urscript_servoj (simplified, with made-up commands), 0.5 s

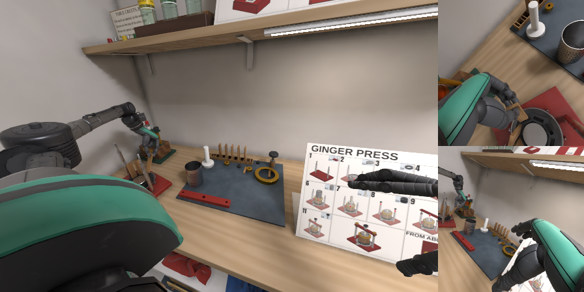R joints 69 65 -59 132 106 -31 1, 374 1 272, -4 64 -77, 49 68 54, 96, tips 15 -12 123, 21 106 124, 4 106 125, -13 107 122, -28 104 102. L joints 56 100 -59 54 113 -78 -32, 267 733 145, -34 -19 -92, -91 -18 38, 3, tips 15 -37 124, 23 -55 125, 6 -56 125, -11 -43 56, -22 -42 51. Torso joints 273. Base. Head 46 26. Camera 107 66 503, 58 64 -49, 71 -70 -7
right: servoj([1.2099, 1.1352, -1.0348, 2.3032, 1.8576, -0.5333, 0.0118])
right: rq_move(0)
right: set_thumb([0.015, -0.012, 0.123])
right: set_index([0.021, 0.106, 0.124])
right: set_middle([0.004, 0.106, 0.125])
right: set_ring([-0.013, 0.107, 0.122])
right: set_little([-0.028, 0.104, 0.102])
left: servoj([0.9775, 1.7522, -1.0349, 0.9359, 1.9805, -1.3651, -0.5660])
left: rq_move(246)
left: set_thumb([0.015, -0.037, 0.124])
left: set_index([0.023, -0.055, 0.125])
left: set_middle([0.006, -0.056, 0.125])
left: set_ring([-0.011, -0.043, 0.056])
left: set_little([-0.022, -0.042, 0.051])
set_torso([0.273])
set_base([0.000, 0.000, 0.0000])
set_head([0.7989, 0.4518])

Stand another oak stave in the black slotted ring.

right: servoj([1.2097, 1.1345, -1.0349, 2.3021, 1.8581, -0.5337, 0.0110])
left: servoj([0.9814, 1.7818, -1.1008, 0.9496, 2.0519, -1.3330, -0.5965])
left: rq_move(255)
left: set_thumb([0.016, -0.051, 0.120])
left: set_index([0.023, -0.049, 0.123])
left: set_middle([0.005, -0.050, 0.122])
left: set_little([-0.021, -0.041, 0.052])
set_head([0.7967, 0.4503])
